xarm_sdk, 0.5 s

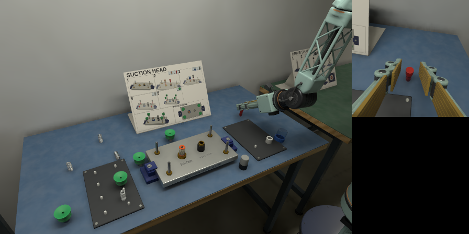R 355 -629 75, -3 -82 -57, -100 4 0, 46. Base. Camera 1161 93 707, -39 -72 -57, -88 47 1
arm.set_servo_cartesian([355.3, -628.8, 74.9, -179.8, -54.9, -92.6])
arm.set_gripper_position(220)
base.move(0.0, 0.0, 0.0)

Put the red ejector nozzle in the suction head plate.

arm.set_servo_cartesian([354.6, -632.9, 68.3, -179.8, -55.0, -92.6])
arm.set_gripper_position(51)
base.move(0.1, 0.0, 0.0)
